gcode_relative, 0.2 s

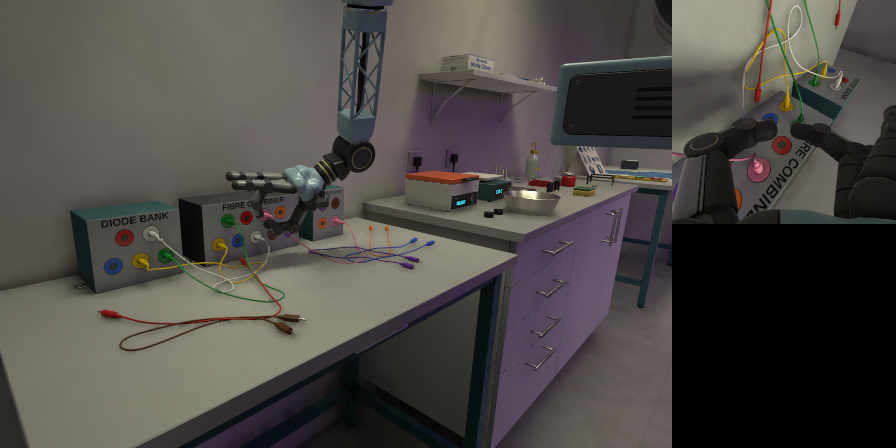R 803 101 108, 46 67 -58, 7 63 77, 15, tips 0 -20 158, 30 125 156, 0 18 160, -30 123 159. Camera 68 702 330, 62 -74 -24, -76 -65 2

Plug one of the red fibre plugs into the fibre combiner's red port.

G91 G1 X-15.9 Y-0.6 Z-2.1 A-8.0 B3.0 C0.9 S17.0
